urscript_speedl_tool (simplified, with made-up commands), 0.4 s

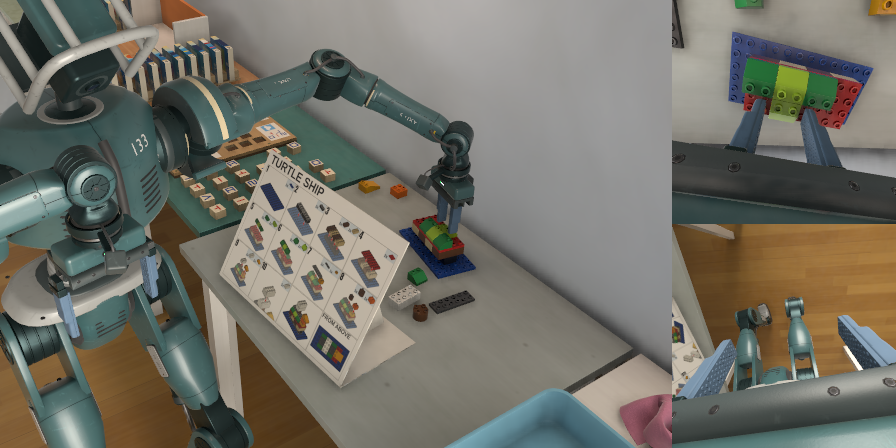R -299 683 785, 0 100 0, -73 0 -69, 110. L 258 948 1383, 0 100 0, -38 0 92, 39. Base. Camera 1795, 1 57 82, 100 -1 0

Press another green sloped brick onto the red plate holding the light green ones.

right: speedl(in_tool([0.000, 0.000, 0.000, 0.00, 0.00, 0.00]), a=5)
right: rq_move(0)
left: speedl(in_tool([0.145, -0.079, -0.043, 0.00, -0.01, -0.22]), a=5)
left: rq_move(203)
set_base([0.000, 0.000, 0.000])
